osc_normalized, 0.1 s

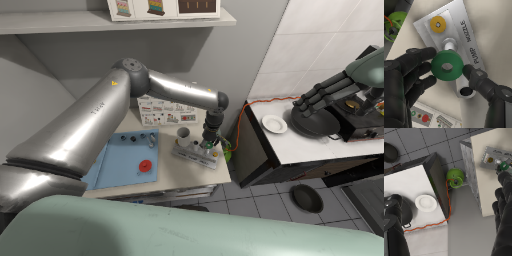R 410 -343 1360, 0 0 -100, 0 100 0, 126, tips 0 -75 145, 23 74 147, 0 74 147, -23 74 147. L 490 -51 982, 0 0 -100, -70 71 0, 42, tips 0 29 145, 23 -24 146, 0 -31 147, -23 -23 146. Base. Camera 129 6 1603, 60 6 -80, 10 -99 0

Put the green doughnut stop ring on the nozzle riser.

[0.000, 0.000, 0.000, 0.000, 0.000, 0.000, -1.00, 0.000, 0.000, 0.000, 0.000, 0.000, 0.000, 0.000, 0.000, 0.000, 0.000, 0.000, 0.000, 0.000, 0.000, 0.000, 0.000, 0.000, 0.000, 0.56, 0.000, 0.000, 0.000, 0.000, 0.000, 0.000, 0.000, 0.000, 0.000, 0.000, 0.000, 0.000, 0.000, 0.000, 0.000]
